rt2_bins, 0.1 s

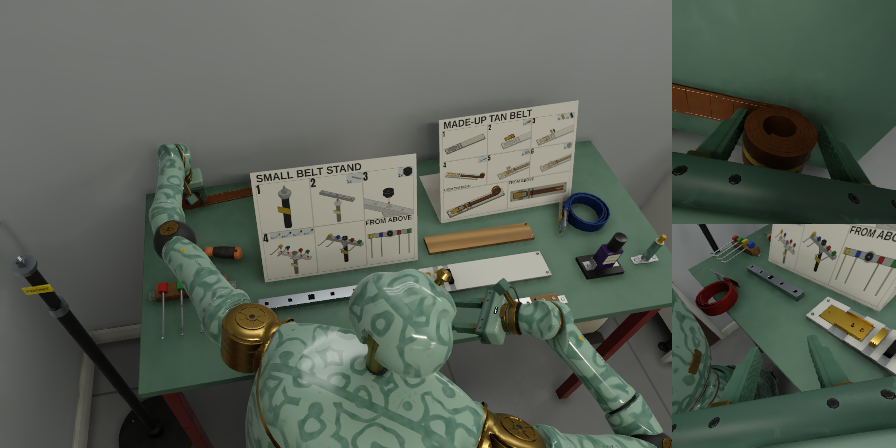R 386 -91 141, -2 85 -53, 100 2 0, 52. L 482 717 24, 13 12 -98, -67 74 0, 80. Base. Camera -253 -62 1188, 57 24 -79, 42 -91 3

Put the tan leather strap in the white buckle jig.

0 128 128 128 128 128 128 134 130 130 128 129 127 128 70 128 128 128
